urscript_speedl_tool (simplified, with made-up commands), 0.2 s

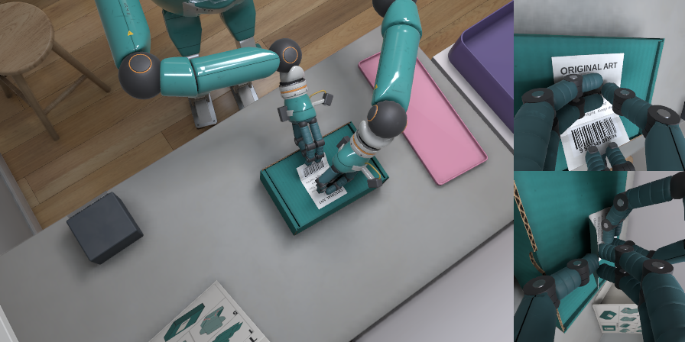R 136 1023 345, 28 52 -81, 32 -84 -43, 0, tips 0 -8 146, 12 5 146, -12 4 145. L 168 1039 283, -39 86 -33, -76 -50 -41, 0, tips 0 11 145, 12 -5 144, -12 -3 143. Base. Camera 1948, 1 96 29, 100 -1 0

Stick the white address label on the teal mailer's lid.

right: speedl(in_tool([0.000, 0.000, 0.000, 0.00, 0.00, 0.00]), a=5)
right: rq_move(255)
right: set_thumb([0.000, 0.000, 0.000])
right: set_index([0.000, 0.000, 0.000])
right: set_middle([0.000, 0.000, 0.000])
left: speedl(in_tool([0.001, -0.006, 0.008, 0.00, 0.00, 0.00]), a=5)
left: rq_move(234)
left: set_thumb([0.000, 0.000, 0.000])
left: set_index([0.000, -0.015, 0.010])
left: set_middle([0.000, -0.016, 0.006])
set_base([0.000, 0.000, 0.00])
